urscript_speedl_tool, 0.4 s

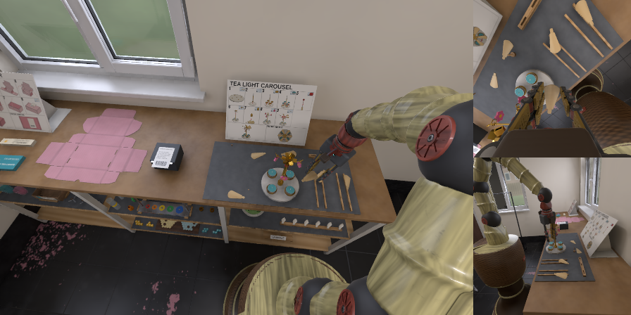R 309 698 412, -16 99 1, 61 11 -78, 36. Base. Camera 865, 0 82 57, 100 0 0

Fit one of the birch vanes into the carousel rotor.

speedl(in_tool([0.035, -0.194, -0.162, 0.38, -0.22, -1.53]), a=5)
rq_move(255)
set_base([0.000, 0.000, 0.000])
